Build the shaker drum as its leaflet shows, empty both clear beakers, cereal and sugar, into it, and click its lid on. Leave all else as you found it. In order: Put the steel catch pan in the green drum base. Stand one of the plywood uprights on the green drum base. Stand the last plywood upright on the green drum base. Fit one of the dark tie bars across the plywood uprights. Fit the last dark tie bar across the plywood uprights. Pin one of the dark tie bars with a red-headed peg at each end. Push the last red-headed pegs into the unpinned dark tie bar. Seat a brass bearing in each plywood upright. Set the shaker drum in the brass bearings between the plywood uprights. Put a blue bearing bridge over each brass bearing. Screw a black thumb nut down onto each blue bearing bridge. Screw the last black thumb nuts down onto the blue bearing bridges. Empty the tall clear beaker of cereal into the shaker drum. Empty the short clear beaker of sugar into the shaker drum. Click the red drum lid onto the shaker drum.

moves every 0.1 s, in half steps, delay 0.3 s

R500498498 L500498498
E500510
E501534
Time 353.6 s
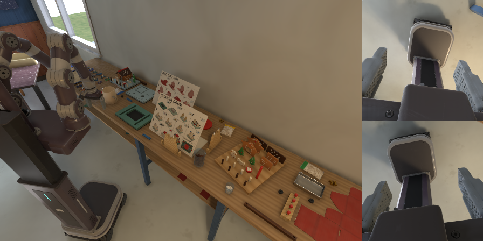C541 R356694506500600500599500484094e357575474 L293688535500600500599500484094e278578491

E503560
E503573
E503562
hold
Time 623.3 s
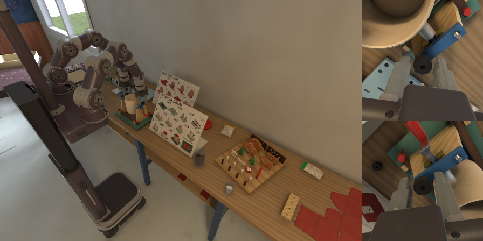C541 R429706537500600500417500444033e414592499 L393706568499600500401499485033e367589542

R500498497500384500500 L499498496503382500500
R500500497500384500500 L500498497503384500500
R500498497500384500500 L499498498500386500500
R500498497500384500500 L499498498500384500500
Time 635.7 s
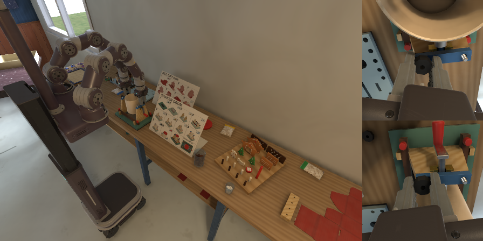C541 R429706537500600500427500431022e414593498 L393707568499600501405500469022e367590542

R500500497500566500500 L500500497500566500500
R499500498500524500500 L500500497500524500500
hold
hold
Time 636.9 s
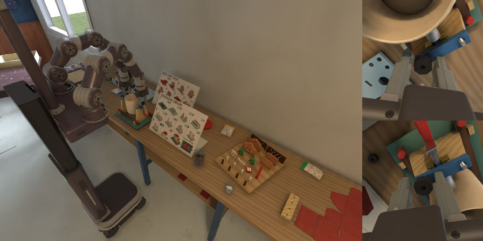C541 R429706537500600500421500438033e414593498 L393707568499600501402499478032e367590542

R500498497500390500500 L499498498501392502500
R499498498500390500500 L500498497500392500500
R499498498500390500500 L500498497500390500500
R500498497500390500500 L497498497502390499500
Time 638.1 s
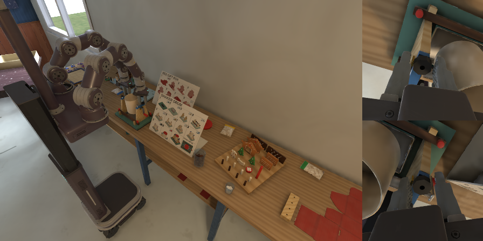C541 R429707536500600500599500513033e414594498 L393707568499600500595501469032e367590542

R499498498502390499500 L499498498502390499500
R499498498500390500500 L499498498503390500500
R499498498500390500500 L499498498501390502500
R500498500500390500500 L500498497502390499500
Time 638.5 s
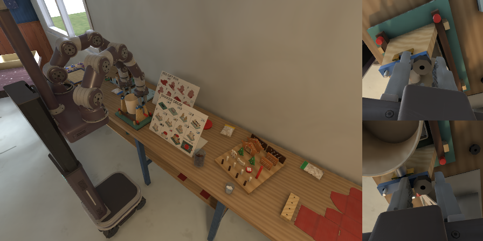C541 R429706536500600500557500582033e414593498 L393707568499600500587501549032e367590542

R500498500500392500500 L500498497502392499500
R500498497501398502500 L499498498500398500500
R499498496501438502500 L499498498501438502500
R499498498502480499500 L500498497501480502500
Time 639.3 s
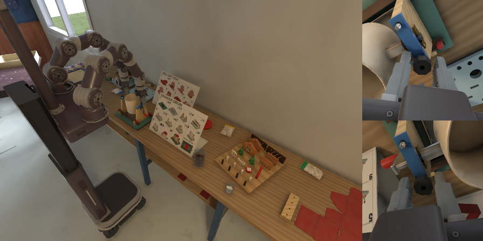C541 R429706537500600500442500582033e414593498 L393707568499600500484500599032e367591542

R499498498500508500483 L499498498500508500484
R499498498500546500500 L499498498499546498500
R500498497500588500500 L499498498499586498500
R500500497500606500500 L499500498500606500500
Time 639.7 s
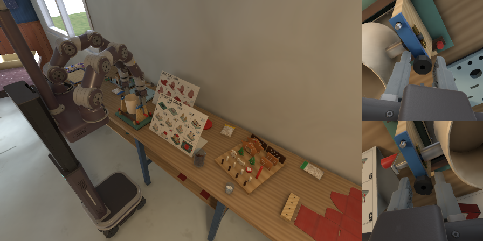C541 R429706537500600500443500582033e414594498 L393707568499600500485500599027e367591542

R500500497500610500500 L500500497500610500492
R500500497500610500493 L500500497499610498500
R499500498499610498500 L499500498497610500500
R499500498499608498500 L499500498498608501500
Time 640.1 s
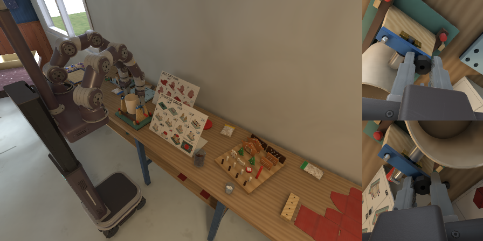C541 R429706537500600500504500600023e415594498 L393707568499600500547500588023e367591542

R499500498500608500500 L499500498500608500500
R500500497500610500500 L499500498498608501500
R500500497500610500500 L499500498498608501500
R499500498500610500500 L499500498498610501500
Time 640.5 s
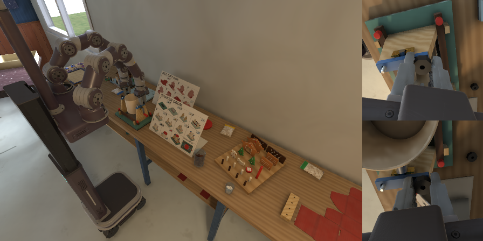C541 R429706536500600500577500564023e414594498 L393707568500600501597500524023e367590542

R499500498500608500500 L499500498498608501500
R499500498500610500500 L499500498499610498500
R499500498500608500500 L500500500499610498500
R499500498500608500500 L502500499498608501500
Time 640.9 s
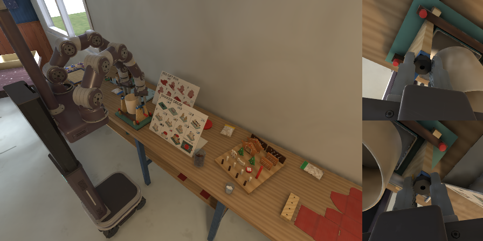C541 R429706536500600500599500486023e414593498 L393707568499600500583501445023e367591542

R500500497500610500500 L502500499498610501500
R500498497500490500500 L499498498500490500500
hold
hold
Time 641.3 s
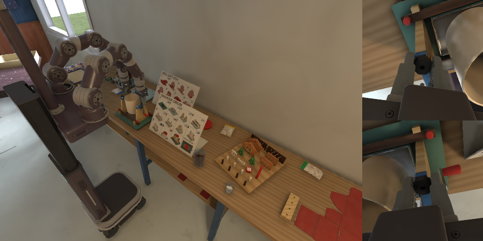C541 R429706536500600501556500417023e414593498 L393707568499600501516501401023e367591542

L500498497500500500504
hold
R499498498500504500500 L500498497500502500500
R499498498500540500500 L502498499500540500500
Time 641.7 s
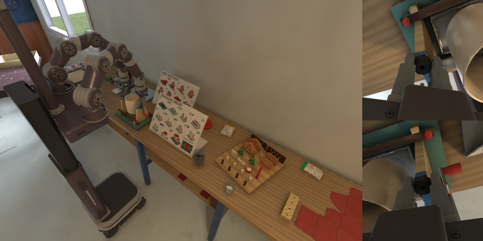C541 R429706536500600501568500427023e414593498 L393707568499600500530501405022e367590542

R499498498500584500500 L502498499499584498500
R499498498500572500500 L499498498499574498500
R499498498500530500500 L499498498500534500500
R500498497500506500500
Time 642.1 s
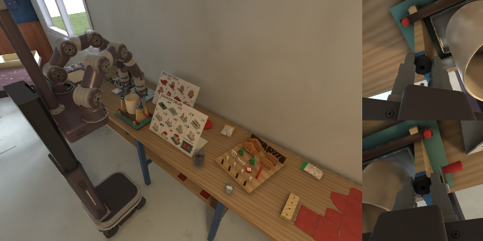C541 R429706537500600501552500414023e414593498 L393707568499600500510501401022e367591542

hold
R500498497500500500510 L500498497500502500510
hold
hold
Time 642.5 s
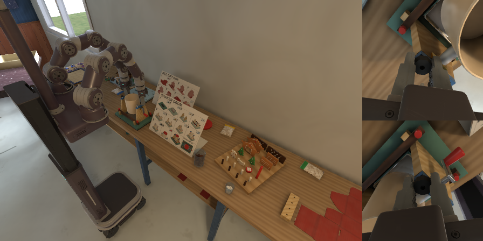C541 R429706537500600501530501405023e414593498 L393707568499600500487500401022e367591542

hold
hold
hold
R499500498500544500484
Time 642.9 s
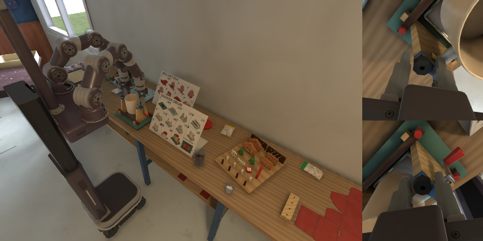C541 R429706536500600500530500405033e414593498 L393707568499600500486500401032e367591542

R499500498500588500500
R497498497500600500500
R497498497500596500500
R499498498500496500500
hold
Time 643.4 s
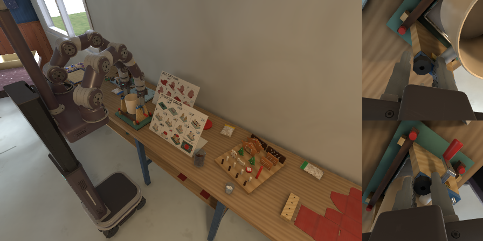C541 R429707537500600500488500401024e414594498 L393707568499600500486500401032e367591542

R500498497500482500490
hold
hold
R499498496500548500500
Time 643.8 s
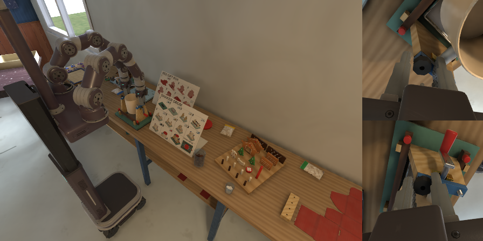C541 R428707537500600500480500402024e414594498 L393707568499600500486500401032e367590542

R497498497500590500500
R497498497500566500500
R499498496500526500500
R499498496
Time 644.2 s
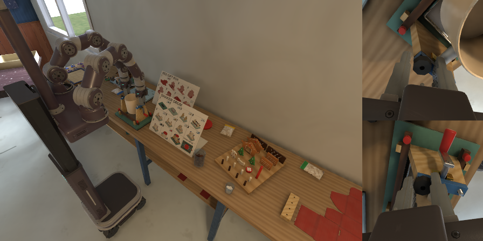C541 R429707537500600500458500409023e414593498 L393707568499600500486500401032e367591542

hold
R499498496500502500510
hold
hold
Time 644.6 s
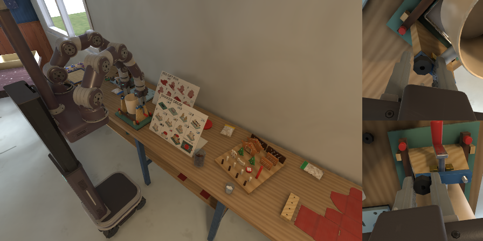C541 R428707537500600500441500419024e414593498 L393707568499600500486500401032e367590542

hold
hold
R499480498 L499482498
R499460498 L496464501500502500500
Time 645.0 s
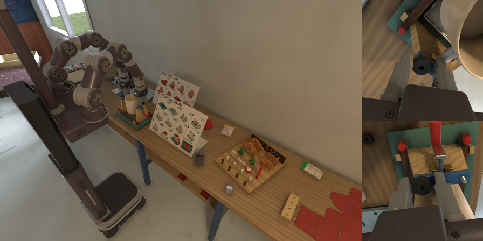C541 R428707536500600500441500420034e414593498 L393707568499600500486500401032e367591542

R499458498 L480454514500514500500
R499466498 L464454526500528500500
R499480498 L456478535499536498500
L456504535499538498500
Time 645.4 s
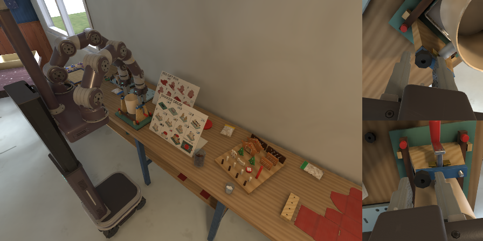C541 R428701537500600501440501420034e414590497 L392702569499600500484500401032e366588541

L468514527500528500500
L480516514500514500500
L490508503
hold
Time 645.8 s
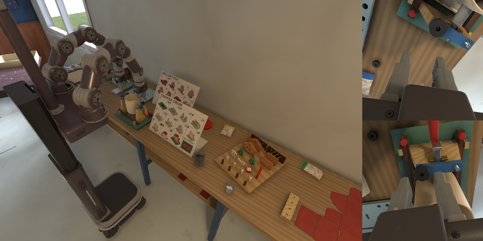C541 R428698537500600500440500420034e413587495 L382700577500600500458500409032e358585546

L500498497503500500500
L500498497
L500498497
B501500500
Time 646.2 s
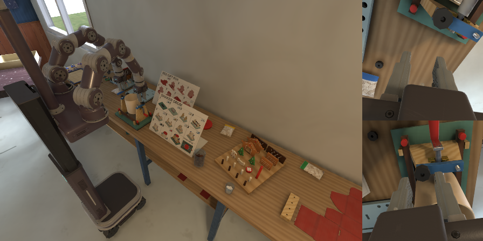C541 R428698536500600500440500420034e413587495 L381701578500600500456500410032e358586547

B509500500
B521501500
B530501500
B529501500
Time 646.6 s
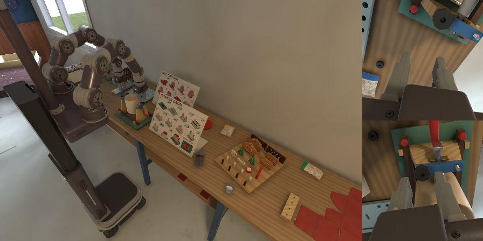C541 R429698537500600501441501420034e414587496 L382701578500600501456501410032e359586547

B519500500
hold
hold
R488488484
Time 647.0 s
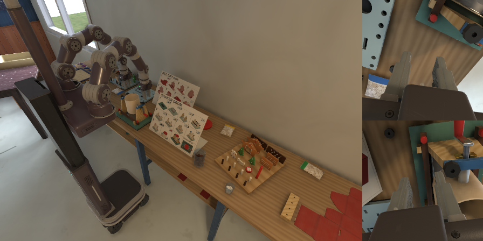C541 R438699548500600500440500420034e421588505 L391702589500600500456500410032e366586556

hold
hold
hold
hold
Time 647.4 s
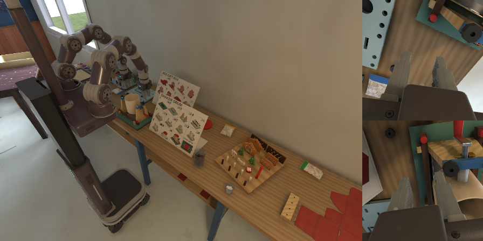C541 R435697545501600501441501420034e421586505 L388700586500600501456501410032e366585556

hold
hold
hold
R513516502500494500500 L486510512500500500503
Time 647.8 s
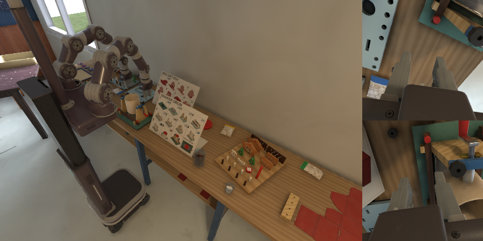C541 R437698547500600500440500420034e421587505 L390701588500600500456500410032e366586556

R528538511500486500507 L475526532500500500506
R543558516500476500500 L459540551
R553572518500468500507 L444548564500500500503
R557580520500466500500 L437552567
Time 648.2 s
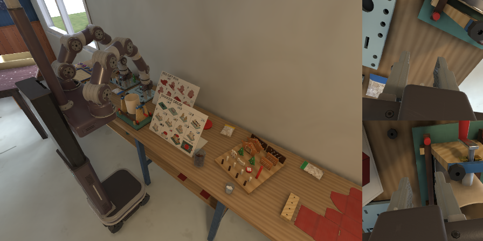C541 R438701546500600500443500418034e422589506 L387703589500600500456500410039e365587557

R555582518502466499500 L434554567502500499504
R549578514502472499500 L434554567
R538570510503478500500 L435554566501502502500
R520556504 L444556558
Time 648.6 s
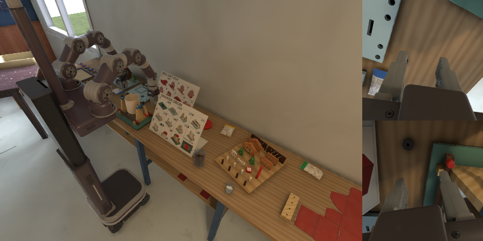C541 R451719552500600499467499406046e431610511 L374715605501600499456500410045e357600570

R507538502503496497503 L457556548
R502516499 L474546525
L490534506503500500503
L499516498
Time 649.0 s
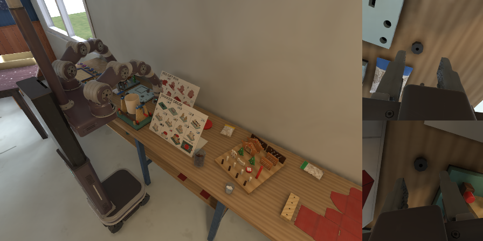C541 R456732554500600500476499403049e434624512 L362728619500600499455499411045e349616577

hold
hold
hold
hold
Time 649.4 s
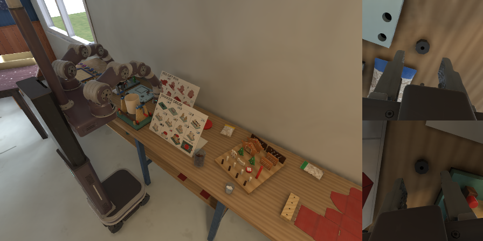C541 R456732554500600500476500403049e434624512 L360733620500600500455500411048e348621578

hold
hold
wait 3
L502496496
hold
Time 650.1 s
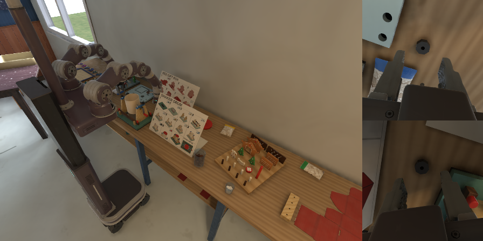C541 R456732554500600500476500403049e434624512 L360733620500600500455500411048e348621578

hold
L500498497
hold
R500510497 L500508497
R502528496500498500500 L497526497500502500500
R502542496 L497542497502504499500
R502548499 L500550497
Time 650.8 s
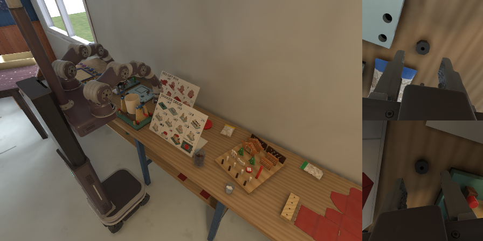C541 R456732554500600500476500403049e434625512 L361733620500600500455500411048e349621578

R500546497 L500544497
R500534497 L500532497
R500518497 L500518497
L499506496
